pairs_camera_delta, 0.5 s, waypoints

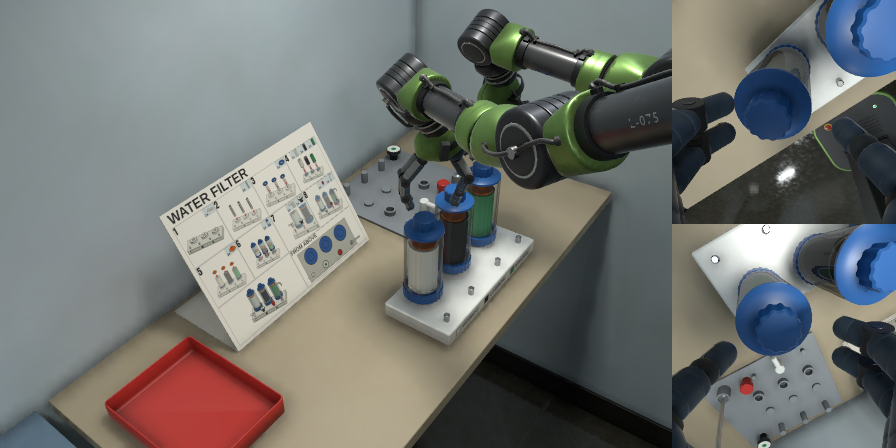R 300 -152 1349, -11 85 51, -87 17 -47, 66, tips 0 -42 145, 12 41 147, -12 41 147. L 175 -46 1237, -4 82 57, 100 -1 9, 67, tips 0 42 145, 12 -42 147, -12 -42 147. Base. Camera 1774, -6 -80 -60

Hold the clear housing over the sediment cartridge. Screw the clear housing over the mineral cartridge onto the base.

R: position x=-2 y=+0 z=+1 rotation rx=+0.3 ry=+0.8 rz=+0.7 thumb thumb_x=+0 thumb_y=+0 thumb_z=+0 index index_x=+0 index_y=+0 index_z=+0 middle middle_x=+0 middle_y=+0 middle_z=+0 | L: position x=-12 y=-1 z=-13 rotation rx=-5.7 ry=-51.5 rz=-32.6 grip=+1 thumb thumb_x=+0 thumb_y=+0 thumb_z=+0 index index_x=+0 index_y=+1 index_z=+0 middle middle_x=+0 middle_y=+0 middle_z=+0 | base forward=+0 left=+0 turn_left=+0.0
